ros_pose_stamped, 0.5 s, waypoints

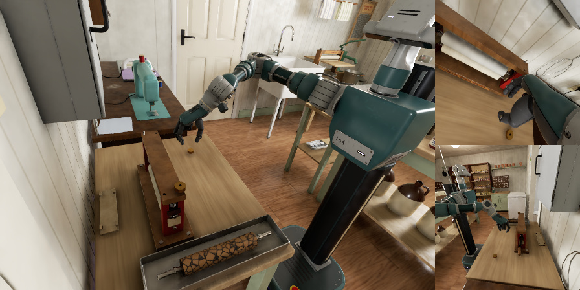R 527 -316 896, 1 0 -100, 99 -16 1, 39, tips 15 20 124, 24 74 126, 6 74 126, -10 40 66, -21 39 59. Base. Camera 765 343 1339, -40 -74 -55, -90 42 10
pose: {position: {x: 0.5274, y: -0.3160, z: 0.8961}, orientation: {x: 0.762, y: 0.647, z: 0.002, w: 0.002}}
gripper: {position: 0.0394}
thumb: {thumb_x: 0.0151, thumb_y: 0.0195, thumb_z: 0.1243}
index: {index_x: 0.0241, index_y: 0.0741, index_z: 0.1257}
middle: {middle_x: 0.0060, middle_y: 0.0737, middle_z: 0.1259}
ring: {ring_x: -0.0096, ring_y: 0.0398, ring_z: 0.0658}
little: {little_x: -0.0214, little_y: 0.0390, little_z: 0.0594}
base: {forward: 0.0000, left: 0.0000, turn_left: 0.000}

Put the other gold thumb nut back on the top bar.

pose: {position: {x: 0.4726, y: -0.4462, z: 0.8012}, orientation: {x: 0.705, y: 0.709, z: 0.001, w: 0.001}}
gripper: {position: 0.0393}
thumb: {thumb_x: 0.0153, thumb_y: 0.0196, thumb_z: 0.1243}
index: {index_x: 0.0238, index_y: 0.0747, index_z: 0.1257}
middle: {middle_x: 0.0055, middle_y: 0.0745, middle_z: 0.1258}
ring: {ring_x: -0.0097, ring_y: 0.0401, ring_z: 0.0651}
little: {little_x: -0.0212, little_y: 0.0391, little_z: 0.0594}
